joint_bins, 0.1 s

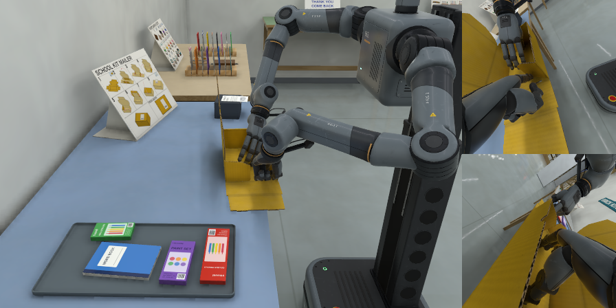R joints 81 51 -118 100 -44 -3 97, 495 -1 869, 38 5 -93, 1 100 6, 96, tips 17 -11 121, 28 98 126, 6 107 125, -18 107 121. L joints 7 60 -27 122 69 -67 -32, 441 224 872, -5 16 -99, -32 93 16, 0, tips 36 -81 84, 33 -139 101, 6 -40 65, -13 -38 60. Torso joints 713. Base. Camera 547 1212 1470, 1 -90 -44, -100 -1 0

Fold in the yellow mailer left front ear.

128 128 128 128 128 128 128 218 128 128 128 128 128 128 128 128 128 128 128 128 127 128 129 128 128 129 128 0 128 128 128 128 128 128 128 128 128 128 128 128 128 128 128 128
